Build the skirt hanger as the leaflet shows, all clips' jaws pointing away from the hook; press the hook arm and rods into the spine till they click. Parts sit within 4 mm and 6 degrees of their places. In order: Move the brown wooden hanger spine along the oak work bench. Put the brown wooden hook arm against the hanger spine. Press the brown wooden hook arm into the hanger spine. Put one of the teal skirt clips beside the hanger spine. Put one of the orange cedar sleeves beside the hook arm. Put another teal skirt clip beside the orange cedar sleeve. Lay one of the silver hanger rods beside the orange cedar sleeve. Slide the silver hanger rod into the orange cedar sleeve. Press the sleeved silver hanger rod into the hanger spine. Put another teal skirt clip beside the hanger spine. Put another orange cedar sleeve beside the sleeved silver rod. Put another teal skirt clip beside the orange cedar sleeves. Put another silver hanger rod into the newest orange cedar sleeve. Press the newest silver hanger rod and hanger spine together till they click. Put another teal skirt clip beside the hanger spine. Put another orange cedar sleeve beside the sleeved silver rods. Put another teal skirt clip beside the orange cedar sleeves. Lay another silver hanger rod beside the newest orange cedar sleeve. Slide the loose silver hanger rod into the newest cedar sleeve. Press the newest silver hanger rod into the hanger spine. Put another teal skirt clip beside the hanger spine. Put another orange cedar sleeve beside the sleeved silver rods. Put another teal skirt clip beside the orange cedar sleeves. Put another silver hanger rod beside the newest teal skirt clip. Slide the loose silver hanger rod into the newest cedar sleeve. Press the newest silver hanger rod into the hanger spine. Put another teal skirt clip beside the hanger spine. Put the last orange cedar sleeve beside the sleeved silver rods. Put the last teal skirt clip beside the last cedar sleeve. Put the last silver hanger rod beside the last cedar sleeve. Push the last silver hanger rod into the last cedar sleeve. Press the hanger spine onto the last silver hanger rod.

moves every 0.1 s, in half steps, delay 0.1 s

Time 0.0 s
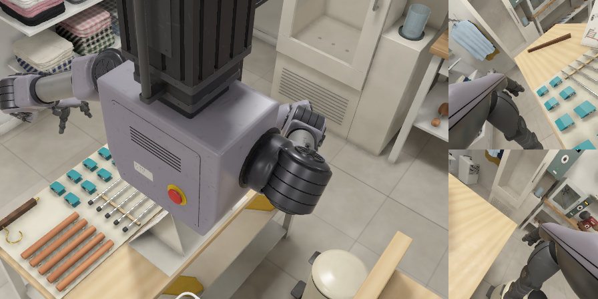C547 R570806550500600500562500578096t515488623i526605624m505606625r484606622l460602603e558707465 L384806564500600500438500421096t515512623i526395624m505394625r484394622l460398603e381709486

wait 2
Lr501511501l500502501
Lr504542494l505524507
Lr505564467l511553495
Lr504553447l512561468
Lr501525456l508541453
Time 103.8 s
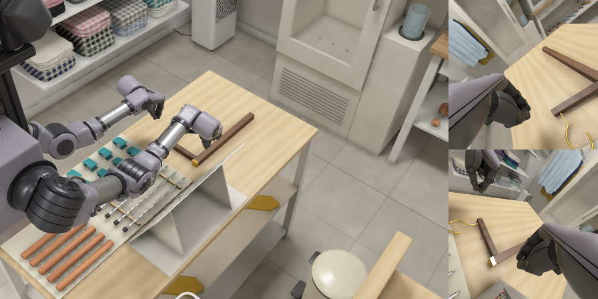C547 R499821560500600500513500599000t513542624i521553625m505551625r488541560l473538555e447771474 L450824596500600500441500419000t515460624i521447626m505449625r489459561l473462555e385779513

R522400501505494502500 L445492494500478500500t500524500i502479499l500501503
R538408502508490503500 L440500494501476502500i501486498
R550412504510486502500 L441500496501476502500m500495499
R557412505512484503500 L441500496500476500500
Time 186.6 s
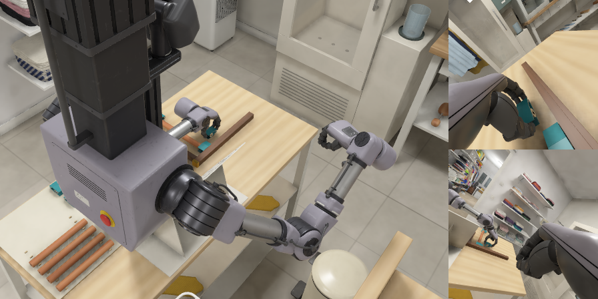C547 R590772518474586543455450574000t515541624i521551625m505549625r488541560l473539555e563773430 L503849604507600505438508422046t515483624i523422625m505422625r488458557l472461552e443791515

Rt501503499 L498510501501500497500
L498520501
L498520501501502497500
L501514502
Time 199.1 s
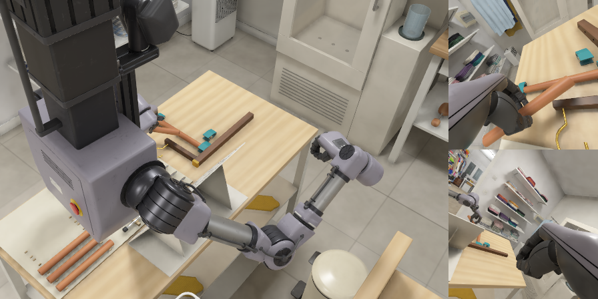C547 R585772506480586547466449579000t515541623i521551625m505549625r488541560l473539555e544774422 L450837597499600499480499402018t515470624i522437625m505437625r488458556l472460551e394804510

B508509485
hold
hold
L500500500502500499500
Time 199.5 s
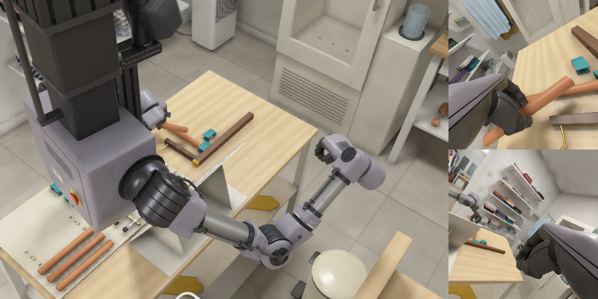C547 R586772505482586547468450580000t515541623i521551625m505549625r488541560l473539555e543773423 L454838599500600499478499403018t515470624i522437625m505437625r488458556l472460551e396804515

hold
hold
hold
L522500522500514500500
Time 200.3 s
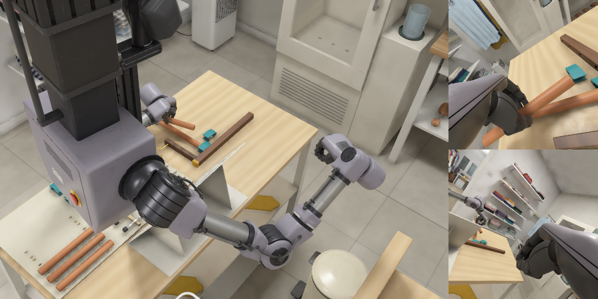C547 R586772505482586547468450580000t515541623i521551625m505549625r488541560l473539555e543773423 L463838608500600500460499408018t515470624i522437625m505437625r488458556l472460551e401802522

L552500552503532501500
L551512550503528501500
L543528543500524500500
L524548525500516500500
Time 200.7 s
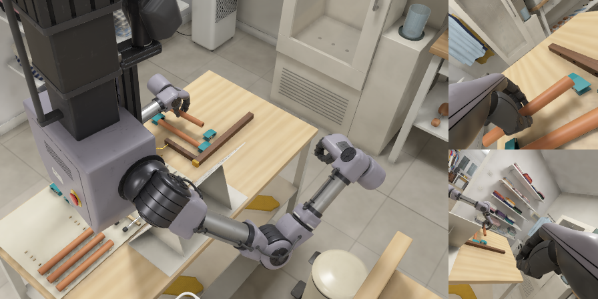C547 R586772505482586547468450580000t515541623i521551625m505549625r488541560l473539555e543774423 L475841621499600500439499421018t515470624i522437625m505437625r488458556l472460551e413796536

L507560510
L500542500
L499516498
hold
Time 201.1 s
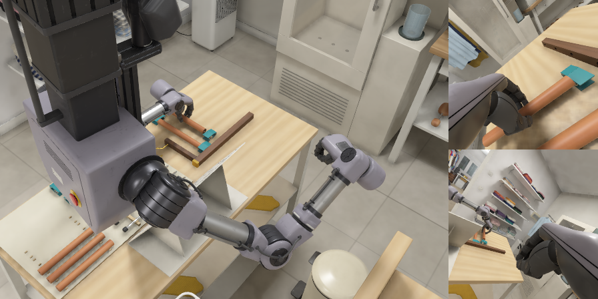C547 R586772504482586547468450580000t515541623i521551625m505549625r488541560l473539555e543773423 L476849622499600500437500423018t515470624i522437625m505437625r488458556l472460551e415796537

hold
hold
hold
hold
L502512499
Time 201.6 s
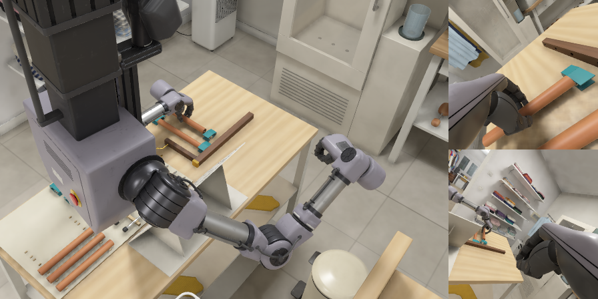C547 R586772505482586547468450580000t515541623i521551625m505549625r488541560l473539555e543773423 L476849622499600501437500422018t515470624i522437625m505437625r488458556l472460551e415796536

L503522498499500498500
L508520494
L513512491
L519504485
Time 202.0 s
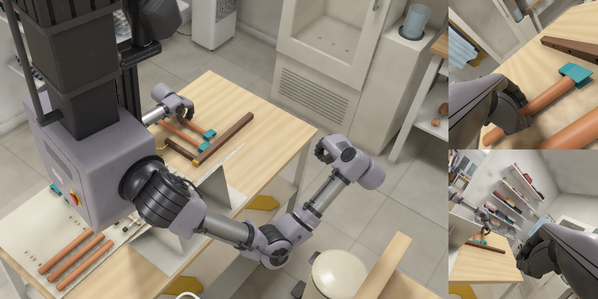C547 R586772505482586547468450580000t515541623i521551625m505549625r488541560l473539555e543773423 L477853621500600500437500422018t515470624i522437625m505437625r488458556l472460551e416796536

L522502483
L522502483
L520502484
L512502489
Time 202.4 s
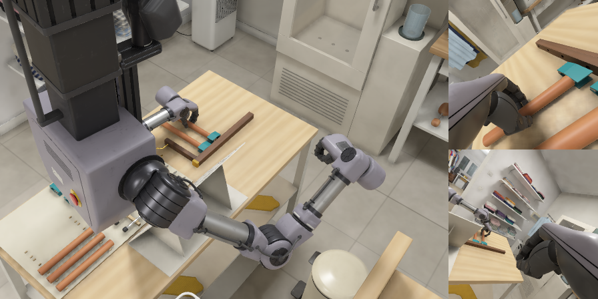C547 R586772505482586547468450580000t515541623i521551625m505549625r488541560l473539555e543773423 L482853618500600500437500422018t515470624i522437625m505437625r488458556l472460551e419796534

hold
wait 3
Lt500493498i500504499m500504498
Lt501500500i500501500m500501500
Lt500501500i500499500m500499500
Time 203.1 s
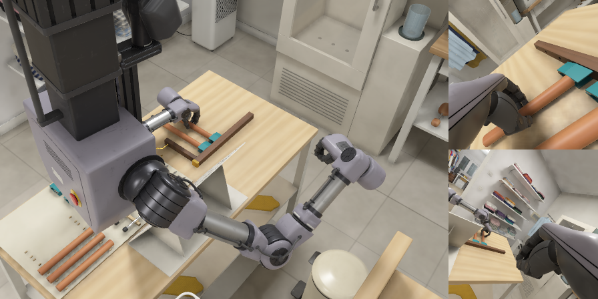C547 R586772505482586547468450580000t515541623i521551625m505549625r488541560l473539555e543773423 L483853617500600500437500422018t515470624i522437625m505437625r488458556l472460551e421796533

Li500499500
Lt500501500i500499500m500499500
Li500499500m500499500
Lt500503500i500496500m500496500
Li500497500m500497500
L500500500m500497500r500501502l500501502
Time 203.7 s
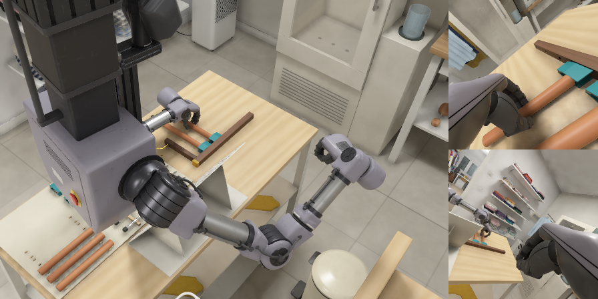C547 R586772505482586547468450580000t515541623i521551625m505549625r488541560l473539555e543773423 L483854617500600500437500422023t515473624i522434625m505434625r488458556l472460551e421796533

Lr500501505l500501504
L500484500r500503506l500501504
L500454500r500502506l500501505
L488432493500496500500r500501505l500501504
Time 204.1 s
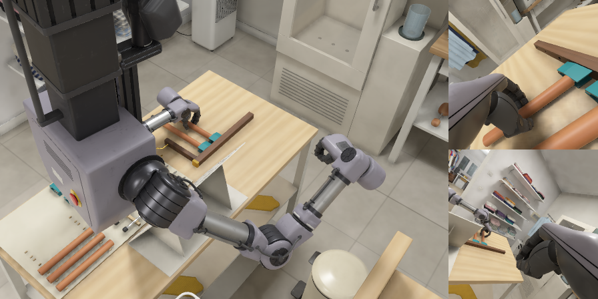C547 R586772505482586547468450580000t515541623i521551625m505549625r488541560l473539555e543773423 L483852617500600500437500422028t515475624i522432625m505432625r488459560l473461554e420797533

L471426481500488500500r500500504l500501504
L448446463500478500500
L429478449500470500500
L419498441500464500500
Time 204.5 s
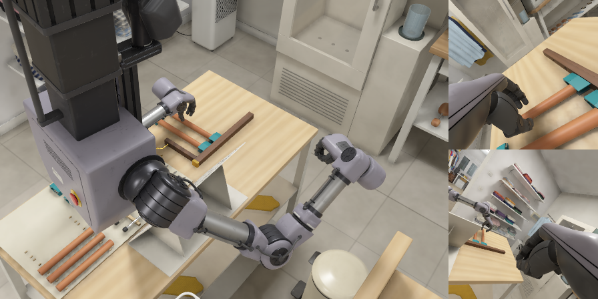C547 R586772505482586547468450580000t515541623i521551625m505549625r488541560l473539555e543773423 L477838612500600501444501417028t515475624i522432625m505431625r489460565l473462559e413799528

L414502437500462500500
L415502439501462502500
L414502440501462502500
L415502439500462500500
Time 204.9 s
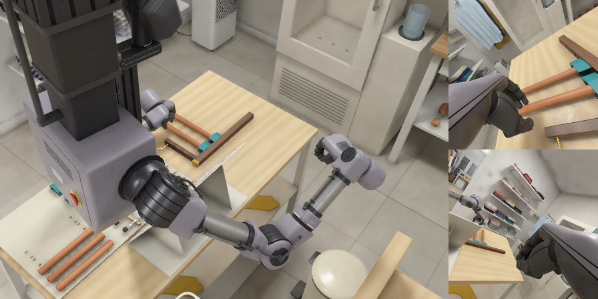C547 R586772505481586547468450580000t515541623i521551625m505549625r488541560l473539555e543773423 L459837599500600502469502405028t515475624i522432625m505431625r489460566l473462559e399804514

L414502437500462500500
L415502439499462503500
L417502440499462503500
L435502454501472502500
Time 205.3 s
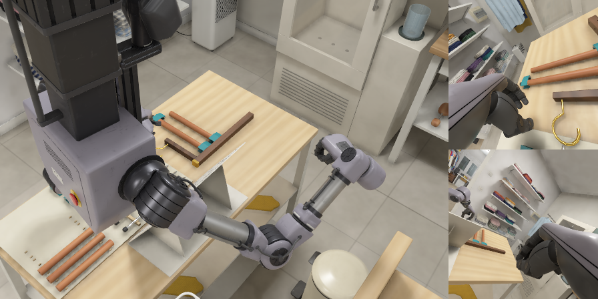C547 R586772504481586547468450580000t515541623i521551625m505549625r488541560l473539555e543773423 L438837584499600502501503400028t515475624i522432625m505431625r489460566l473462559e383803496

L468502478
L492502496500496500500
hold
hold
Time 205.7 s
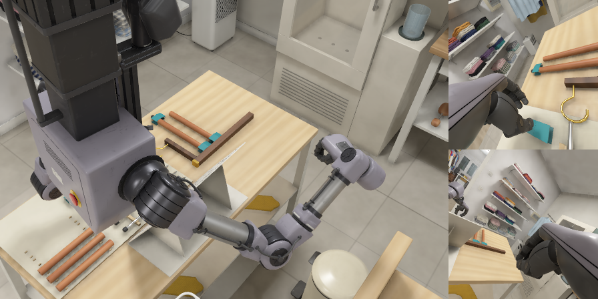C547 R586772505482586547468450580000t515541623i521551625m505549625r488541560l473539555e543773423 L431838579499600503511503401028t515475624i522432625m505431625r489460566l473462559e380802493

L466502475500486500500t500503500i500496500m500497500
L433500451500470500500t500507500i501493500m500493500
L415502439501464502500t500510500i501490500m500490500
L418500442501464502500t500511500i501489500m500489500
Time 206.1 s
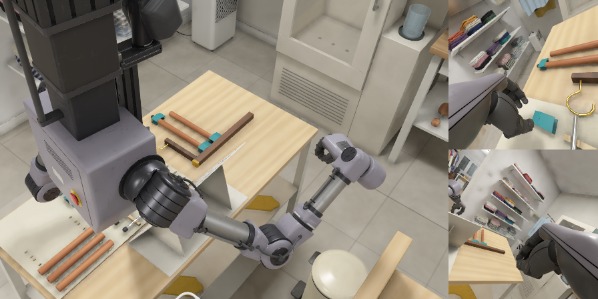C547 R586772505482586547468450580000t515541623i521551625m505549625r488541560l473539555e543773423 L424838574499600503522503402033t515477624i523429626m505429625r489460566l473462559e375800488

L422500444500464500500t500509500i501491500m500491500
L422500444500464500500t500506500
L420500443501466502500
L420502443501466502500
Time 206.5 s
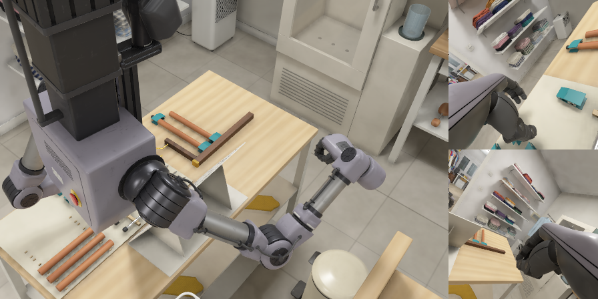C547 R586772505482586547468450580000t515541623i521551625m505549625r488541560l473539555e543773423 L406838561498600503548504412056t515488624i524417626m505417625r489460566l473462559e364793477

L422502444501464502500
L423502446501464502500
L428512450500468500500
L437522456500474500500
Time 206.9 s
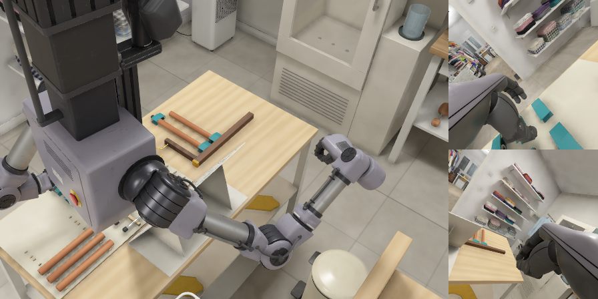C547 R586772505482586547468450580000t515541623i521551625m505549625r488541560l473539555e543773423 L389838548496600504570505428058t515490624i524417626m505417625r489460566l473462559e353782468

L460516474500484500500
L489506491
hold
hold
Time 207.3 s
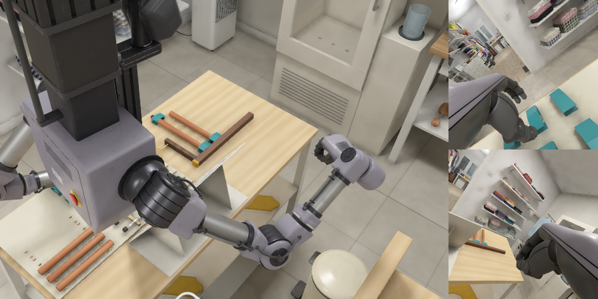C547 R586772505482586547468450580000t515541623i521551625m505549625r488541560l473539555e543773423 L380841542496600503578505438058t515490624i524417626m505417625r489460566l473462559e347776466

hold
L498522501499498503500
L498544501
L500550500
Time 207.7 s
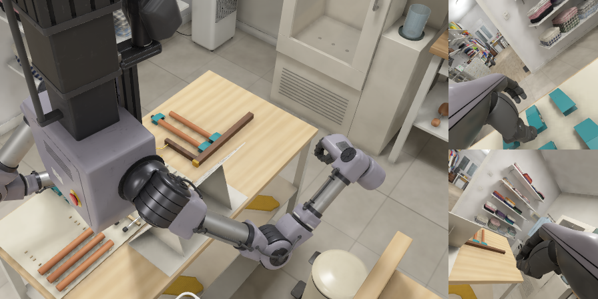C547 R586772505482586547468450580000t515541623i521551625m505549625r488541560l473539555e543773423 L380843542495600503578506438058t515490624i524417626m505417625r489460566l473462559e348777466

L499542498
L498524501
hold
L500500500
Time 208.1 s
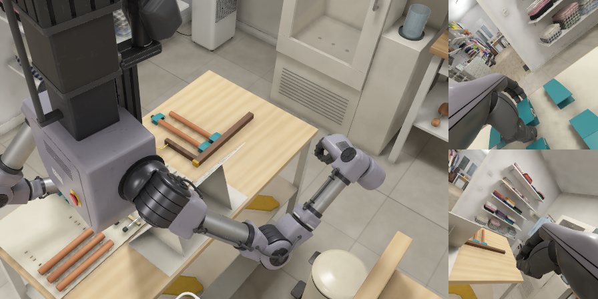C547 R586772505482586547468450580000t515541623i521551625m505549625r488541560l473539555e543773423 L380851542495600503579506438058t515490624i524417626m505417625r489460566l473462559e351780466

hold
Lt500497500i500502500m500502500
Lt500493500i500505500m500505500
hold
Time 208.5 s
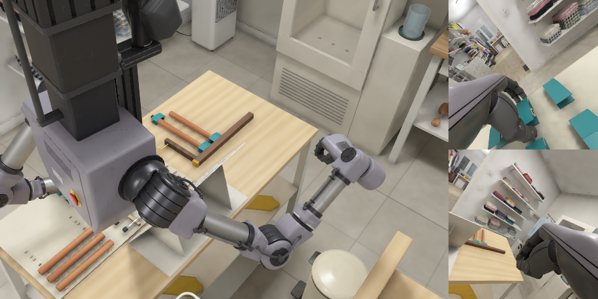C547 R586772505482586547468450580000t515541623i521551625m505549625r488541560l473539555e543773423 L380852542495600503579506438057t515489624i524417626m505417625r489460566l473462559e351780466

Li500505500m500505500
Lt500496500i500505500m500505500
Lt500498500i500501500m500501500
Lt500493499i500502499m500502499r500499498l500500498
Lr500500497
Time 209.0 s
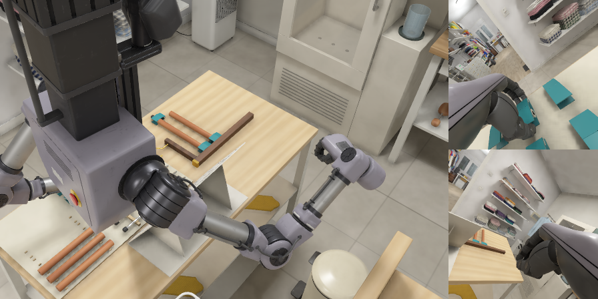C547 R586772505482586547468450580000t515541623i521551625m505549625r488541560l473539555e543773423 L380851542495600503579506438048t515485625i523422626m505422626r489460566l473462559e351779466

L500496500t500492499i500504499m500504499l500500497
L502468499r500500497
L505440504500502500500r500500497l500500498
L518438524500510500500l500500498
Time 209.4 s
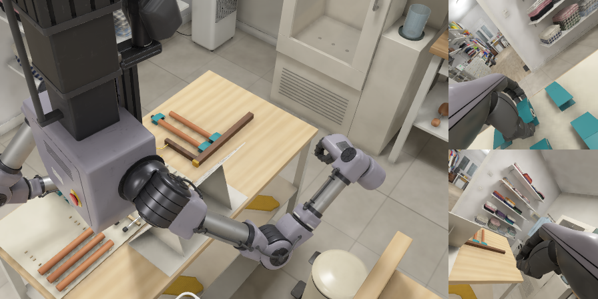C547 R586772505482586547468450580000t515541623i521551625m505549625r488541560l473539555e543773423 L380847542495600503579506438046t515483624i523421625m505421625r489460562l473462556e350779466

L537448548500522500500r500500497l500500498
L551472565500530500500
L556490576500534500500t501494499r500499498l500499498
L556500580500534500500
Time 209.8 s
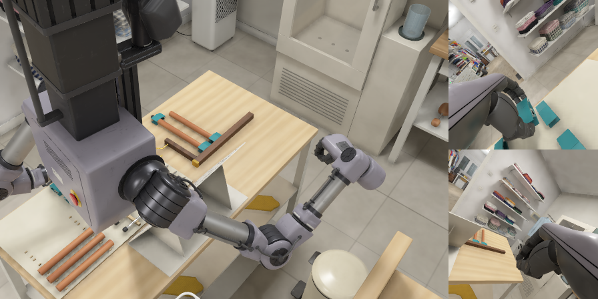C547 R586772505482586547468450580000t515541623i521551625m505549625r488541560l473539555e543773423 L389838553496600504566506425046t515483624i523422625m505421625r489460559l473462554e349781474

L556500580500534500500
L557500577500536500500t501494500r500499499l500499499
L558500579502536499500
L558498579502536499500
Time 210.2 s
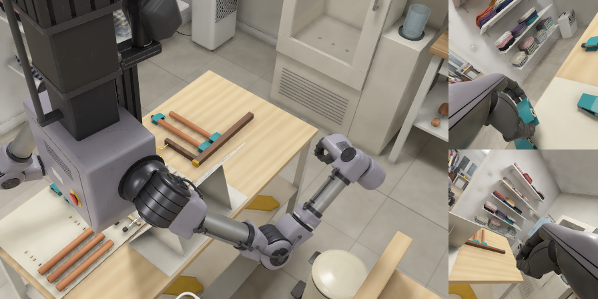C547 R586772505482586547468450580000t515541623i521551625m505549625r488541560l473539555e543773423 L403838573497600505540506409046t515483624i523422625m505422625r488458557l472461552e352789495

L558498579500536500500
L555500579500534500500
L553500575502532499500
L532498544502520499500
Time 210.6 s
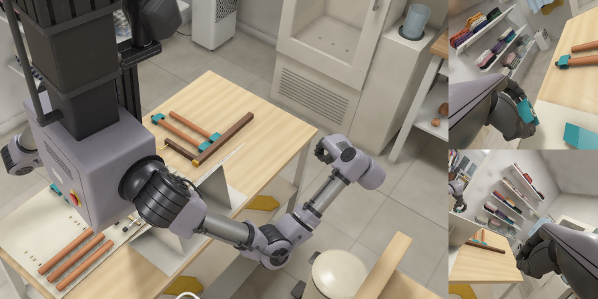C547 R586772505482586547468450580000t515541623i521551625m505549625r488541560l473539555e543773423 L414838589498600505518505402046t515483624i523422625m505422625r488458557l472461552e356791507

L511498512
hold
hold
hold
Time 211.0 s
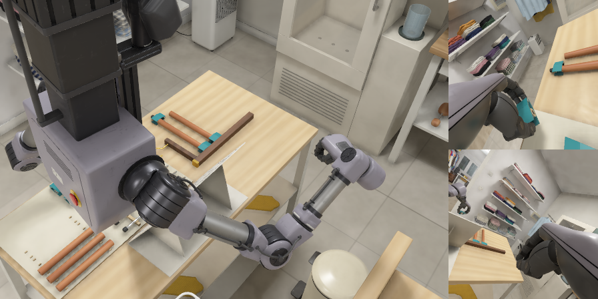C547 R586772504482586547468450580000t515541623i521551625m505549625r488541560l473539555e543773423 L416838593498600506512506401046t515483624i523422625m505422625r488458557l472461552e357791512

hold
L499502498
L499502498
hold
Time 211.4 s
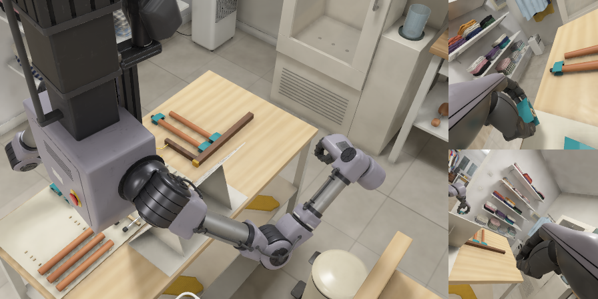C547 R586772505482586547468450580000t515541623i521551625m505549625r488541560l473539555e543773423 L416838593499600506512506401046t515483624i523422625m505422625r488458557l472461552e357791511

hold
L524500532500516500500
L548500564502530499500
L555496579502534499500
L554498577502536499500
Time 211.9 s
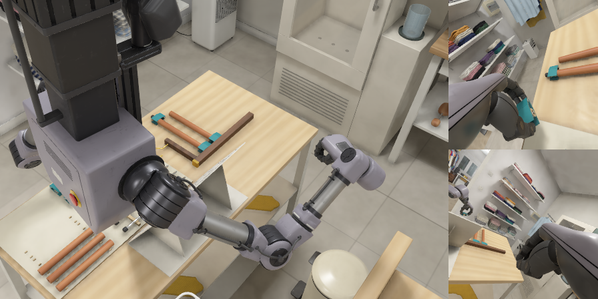C547 R586772504482586547468450580000t515541623i521551625m505549625r488541560l473539555e543773423 L421838599500600506501506400046t515483624i523422625m505422625r488458557l472461552e360792517

L553500575502536499500
L554498577503536498500
L556498576503534498500t499494499i500504500
L556498576502534499500
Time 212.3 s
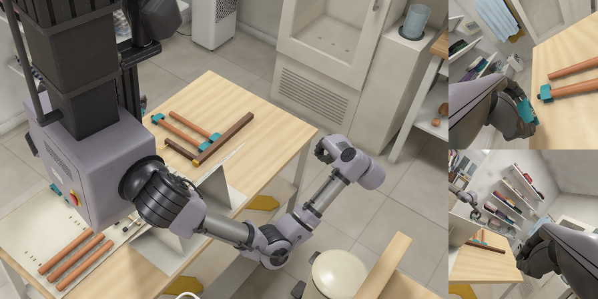C547 R586772505482586547468450580000t515541623i521551625m505549625r488541560l473539555e543774423 L433838616502600507474507404046t515483624i523422625m505422625r488458557l472461552e369793529

L556498576502534499500
L554500577504534499500
L553510575503534498500
L549522566502532499500
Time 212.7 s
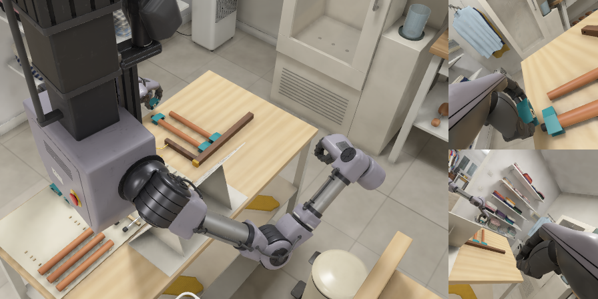C547 R586772505482586547468450580000t515541623i521551625m505549625r488541560l473539555e543774423 L445838633504600507450508414046t514483624i523422625m505422625r488458557l472461552e384792542

L531546542502520499500
L511564517502508499500
L503550501t502494500
hold
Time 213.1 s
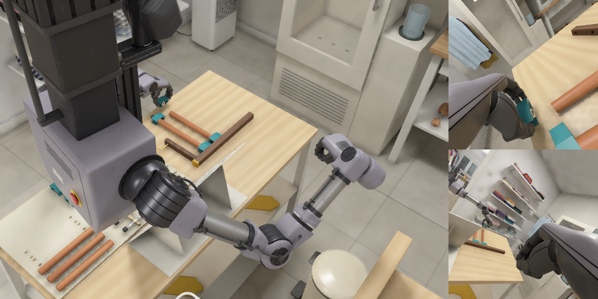C547 R586772505482586547468450580000t515541623i521551625m505549625r488541560l473539555e543773423 L452847643506600507437509423046t514483624i523422625m505422625r488458557l472461552e398789550

hold
hold
L499502498
hold
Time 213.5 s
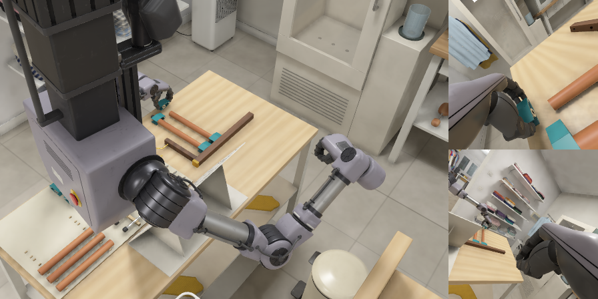C547 R586772505482586547468450580000t515541623i521551625m505549625r488541560l473539555e543773423 L452849643506600507437510423046t516483624i523422625m505422625r488458557l472461552e399789549

hold
hold
hold
L501512502503502498500
L499520503506502494500
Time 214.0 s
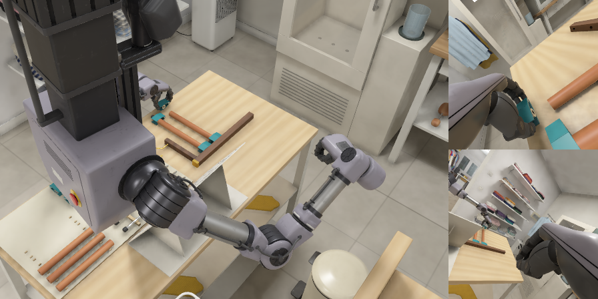C547 R586772505482586547468450580000t515541623i521551625m505549625r488541560l473539555e543773423 L452850643507599508437511423046t516483624i523422625m505422625r488458557l472461552e400789549

L498520501504502495500
L498516501
L501508502502500499500t499494499
hold
